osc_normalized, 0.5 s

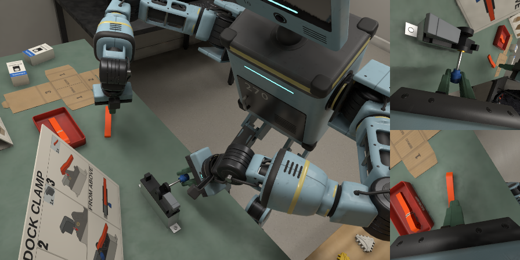R 466 -363 78, -13 -31 -94, -88 48 -4, 0. L 495 -4 88, 6 -62 -78, -14 -78 61, 20. Base. Camera 910 318 772, -58 -43 -69, -68 73 11

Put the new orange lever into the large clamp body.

[0.132, 0.030, 0.003, 0.038, 0.024, -0.223, 0.19, 0.000, 0.000, 0.000, 0.000, 0.000, 0.000, 1.00, 0.000, 0.000, 0.000]
